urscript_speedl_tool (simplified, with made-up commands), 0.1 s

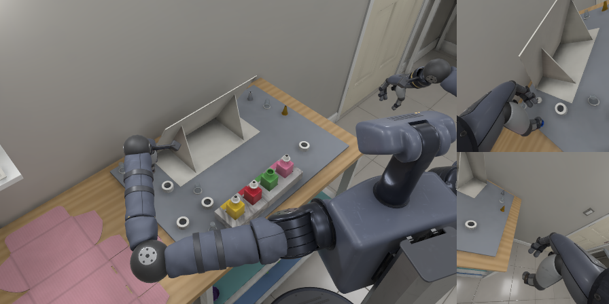R 572 873 1037, 0 100 0, -39 0 92, 41, tips 15 19 124, 24 75 126, 6 75 126, -10 40 66, -21 39 59. L -241 947 805, 0 100 1, 14 1 -99, 28, tips 15 -25 124, 23 -68 125, 6 -68 125, -10 -40 66, -21 -39 60. Base. Camera 1985, 0 74 67, 100 -1 0

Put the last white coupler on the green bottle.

right: speedl(in_tool([0.000, 0.000, 0.000, 0.00, 0.00, 0.00]), a=5)
right: rq_move(146)
right: set_thumb([0.000, 0.000, 0.000])
right: set_index([0.000, 0.000, 0.000])
right: set_middle([0.000, 0.000, 0.000])
right: set_ring([0.000, 0.000, 0.000])
right: set_little([0.000, 0.000, 0.000])
left: speedl(in_tool([-0.154, -0.122, 0.092, -0.01, 0.11, -0.45]), a=5)
left: rq_move(181)
left: set_thumb([0.000, 0.000, 0.000])
left: set_index([0.000, 0.000, 0.000])
left: set_middle([0.000, 0.000, 0.000])
left: set_ring([0.000, 0.000, 0.000])
left: set_little([0.000, 0.000, 0.000])
set_base([0.000, 0.000, 0.00])
